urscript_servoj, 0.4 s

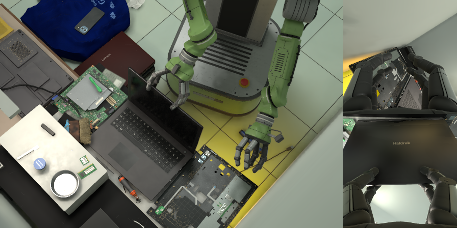R joints -32 -15 1 106 118 76 130, 472 -124 250, 69 -26 -68, 35 94 1, 91, tips 19 -54 146, 18 53 146, -18 52 147, -18 -54 147. L joints 7 -16 32 42 148 -17 -4, 584 220 186, 94 -4 -35, 25 -65 72, 34, tips 18 25 147, 18 -25 147, -18 -25 147, -18 25 147. Torso joints 526. Camera 1099 86 1671, -37 -11 -92, -35 94 3
servoj([-0.5609, -0.2541, 0.0099, 1.8459, 2.0670, 1.3343, 2.2725]) # right
rq_move(72) # right
set_thumb([0.019, -0.054, 0.146]) # right
set_index([0.018, 0.053, 0.146]) # right
set_middle([-0.018, 0.052, 0.147]) # right
set_ring([-0.018, -0.054, 0.147]) # right
servoj([0.1162, -0.2864, 0.5605, 0.7294, 2.5891, -0.2888, -0.0641]) # left
rq_move(187) # left
set_thumb([0.018, 0.025, 0.147]) # left
set_index([0.018, -0.025, 0.147]) # left
set_middle([-0.018, -0.025, 0.147]) # left
set_ring([-0.018, 0.025, 0.147]) # left
set_torso([0.526])

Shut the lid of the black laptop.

servoj([-0.5385, -0.2207, -0.0217, 1.8019, 2.0861, 1.2840, 2.2941]) # right
rq_move(74) # right
set_thumb([0.018, -0.053, 0.146]) # right
set_middle([-0.018, 0.053, 0.146]) # right
set_ring([-0.018, -0.053, 0.147]) # right
servoj([0.2394, -0.2522, 0.5689, 0.5372, 2.4947, -0.6412, 0.3634]) # left
rq_move(186) # left
set_torso([0.524])
